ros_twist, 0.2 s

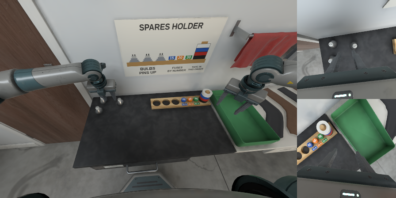R 445 -434 947, 13 -12 -98, -70 -71 -1, 78. L 595 197 894, 25 1 -97, 1 -100 0, 46. Base. Head -4 50. Camera 132 -6 1423, 64 -4 -77, -7 -100 0

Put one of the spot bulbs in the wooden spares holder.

right_twist: {linear: {x: -0.060, y: -0.005, z: -0.002}, angular: {x: 0.04, y: 0.03, z: 0.09}}
right_gripper: {position: 0.078}
left_twist: {linear: {x: 0.066, y: -0.102, z: -0.047}, angular: {x: 0.00, y: 0.00, z: 0.00}}
left_gripper: {position: 0.046}
cmd_vel: {linear: {x: 0.000, y: 0.000}, angular: {z: 0.00}}
head: {pan: 0.00, tilt: 0.00}
